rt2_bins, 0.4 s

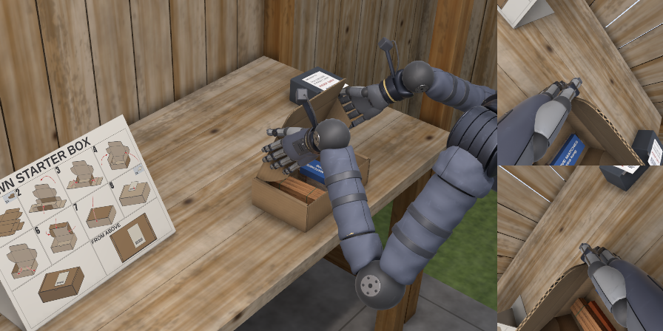R 529 96 212, 31 90 -31, 69 -44 -58, 30, tips 55 104 74, 27 143 97, 4 155 100, -17 145 98, -39 121 88. L 517 202 214, 47 -82 -31, -59 -56 58, 31, tips 57 -103 75, 26 -143 97, 5 -155 100, -18 -146 95, -40 -123 83. Base. Camera -476 1336 1180, 59 -57 -58, -69 -72 1

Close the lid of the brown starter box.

0 112 126 115 131 98 129 213 128 129 128 128 128 128 129 128 129 128 128 128 128 129 126 113 127 115 130 96 128 213 126 127 128 128 128 128 128 129 129 128 128 128 128 128 130 128 128 128
